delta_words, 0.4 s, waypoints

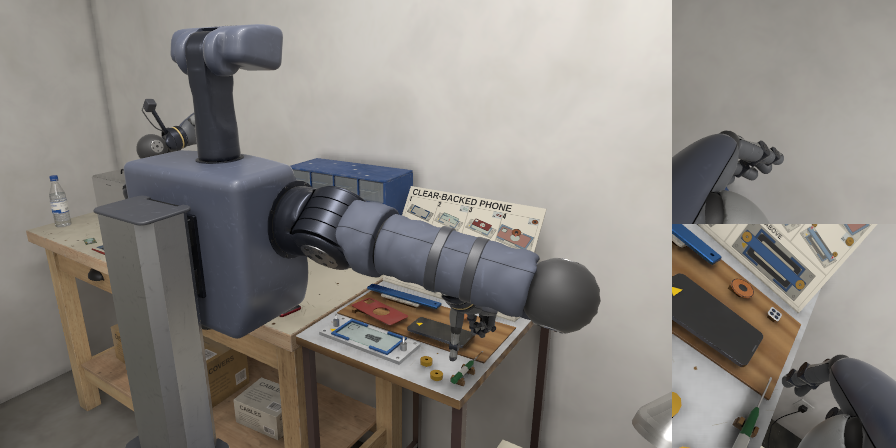R 250 612 1009, 0 100 0, 62 0 78, 96, tips 15 -12 123, 24 105 124, 6 106 125, -10 40 66, -22 39 60. L -293 175 1466, 97 -17 15, 17 14 -98, 96, tips 15 12 123, 21 -106 124, 4 -106 125, -13 -107 122, -28 -104 102. Base. Camera 701, -1 32 95, 100 4 0

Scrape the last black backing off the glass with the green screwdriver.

R left 5 down 46 away 3 ccw 1 tipleft 1t500500500i500500500m500500500r500500500l500500500 L right 0
